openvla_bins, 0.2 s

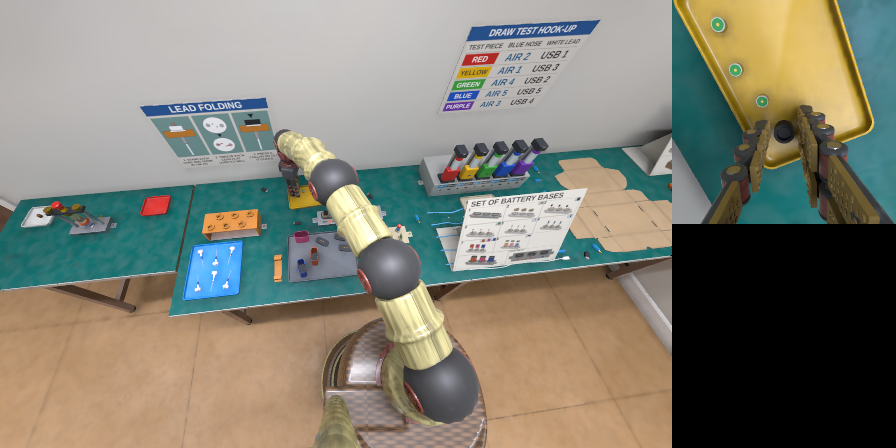R -180 -152 1128, -1 51 86, -18 85 -50, 27. Base. Camera 930, 0 -51 -86

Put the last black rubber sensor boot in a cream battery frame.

128 128 128 128 128 128 29 128 128 128
